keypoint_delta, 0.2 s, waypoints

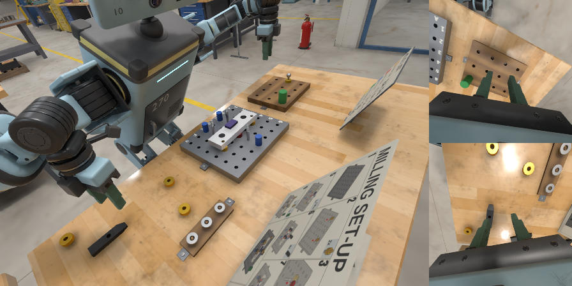R -288 369 273, 2 100 0, 93 -1 -36, 46. L 170 340 906, -1 100 1, 49 0 87, 34. Base. Camera 508, -10 65 75, 99 15 0

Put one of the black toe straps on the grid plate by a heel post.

R460524489508501514492501485 L500500500500500500500500500 B500500500
